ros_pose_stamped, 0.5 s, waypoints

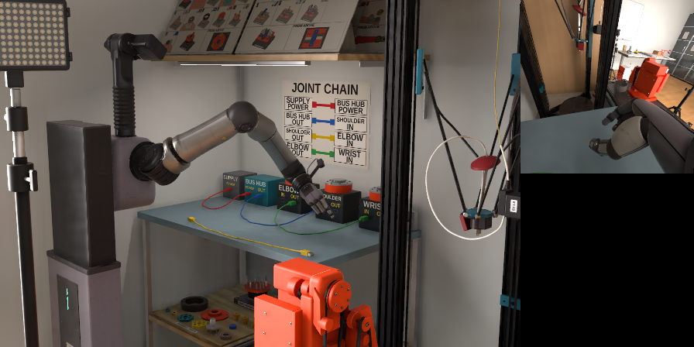R 474 -466 944, 47 -41 -78, -67 -74 -2, 16, tips 13 19 105, 13 60 106, 6 37 62, -8 34 55. Base. Camera -1001 -1725 1401, 67 72 -17, 73 -68 0
pose: {position: {x: 0.4740, y: -0.4661, z: 0.9437}, orientation: {x: 0.880, y: -0.342, z: 0.311, w: 0.111}}
gripper: {position: 0.0161}
thumb: {thumb_x: 0.0127, thumb_y: 0.0194, thumb_z: 0.1048}
index: {index_x: 0.0128, index_y: 0.0595, index_z: 0.1056}
middle: {middle_x: 0.0056, middle_y: 0.0366, middle_z: 0.0625}
ring: {ring_x: -0.0081, ring_y: 0.0337, ring_z: 0.0554}
base: {forward: 0.0000, left: 0.0000, turn_left: 0.000}

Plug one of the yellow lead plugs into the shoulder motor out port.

pose: {position: {x: 0.3467, y: -0.4722, z: 0.9297}, orientation: {x: 0.728, y: -0.603, z: 0.253, w: 0.204}}
gripper: {position: 0.0160}
thumb: {thumb_x: 0.0130, thumb_y: 0.0194, thumb_z: 0.1051}
index: {index_x: 0.0128, index_y: 0.0596, index_z: 0.1055}
middle: {middle_x: 0.0055, middle_y: 0.0366, middle_z: 0.0626}
ring: {ring_x: -0.0082, ring_y: 0.0337, ring_z: 0.0555}
base: {forward: 0.0001, left: 0.0000, turn_left: 0.000}
